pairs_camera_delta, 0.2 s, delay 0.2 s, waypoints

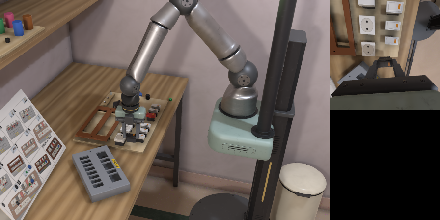R -135 98 1555, -3 85 53, 99 8 -7, 41. Base. Camera 996, 2 -85 -53

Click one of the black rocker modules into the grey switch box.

position x=-43 y=+8 z=-32 rotation rx=+0.2 ry=-7.6 rz=-4.8 grip=-10 | base forward=+0 left=+0 turn_left=+0.0
